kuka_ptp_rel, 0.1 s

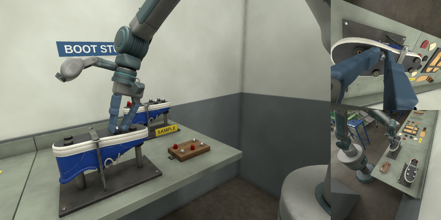R joints -17 23 103 23 46 13, 549 232 189, 7 32 -95, 19 93 33, 15. Torso joints 135. Camera 88 420 353, 74 -63 -25, -66 -75 -7

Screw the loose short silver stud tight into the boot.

PTP_REL {A1 -1.20, A2 -0.91, A3 1.43, A4 -3.64, A5 -3.31, A6 13.62}
GRIP(9.2)
